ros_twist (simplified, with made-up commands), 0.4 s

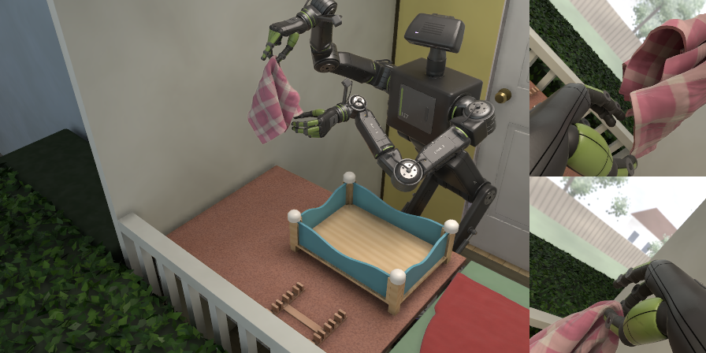R 630 -99 667, 53 -1 -85, 85 -2 53, 13, tips 21 43 122, 24 94 127, 5 48 126, -10 43 56, -22 42 51. L 550 -111 422, 76 -65 -7, -65 -76 0, 46, tips 15 -17 124, 24 -77 125, 6 -77 125, -10 -41 66, -21 -39 60. Base. Camera 1439 1123 1281, -42 -70 -58, -83 56 -6

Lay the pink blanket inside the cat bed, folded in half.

right_twist: {linear: {x: 0.000, y: 0.000, z: 0.000}, angular: {x: 0.00, y: 0.00, z: 0.00}}
right_gripper: {position: 0.001}
right_thumb: {thumb_x: 0.000, thumb_y: 0.000, thumb_z: 0.000}
right_index: {index_x: 0.000, index_y: 0.000, index_z: 0.000}
right_middle: {middle_x: 0.000, middle_y: 0.000, middle_z: 0.000}
right_ring: {ring_x: 0.000, ring_y: 0.000, ring_z: 0.000}
right_little: {little_x: 0.000, little_y: 0.000, little_z: 0.000}
left_twist: {linear: {x: 0.060, y: -0.053, z: -0.007}, angular: {x: 0.00, y: 0.00, z: 0.00}}
left_gripper: {position: 0.046}
left_thumb: {thumb_x: 0.000, thumb_y: 0.000, thumb_z: 0.000}
left_index: {index_x: 0.000, index_y: 0.000, index_z: 0.000}
left_middle: {middle_x: 0.000, middle_y: 0.000, middle_z: 0.000}
left_ring: {ring_x: 0.000, ring_y: 0.000, ring_z: 0.000}
left_little: {little_x: 0.000, little_y: 0.000, little_z: 0.000}
cmd_vel: {linear: {x: 0.000, y: 0.000}, angular: {z: 0.000}}
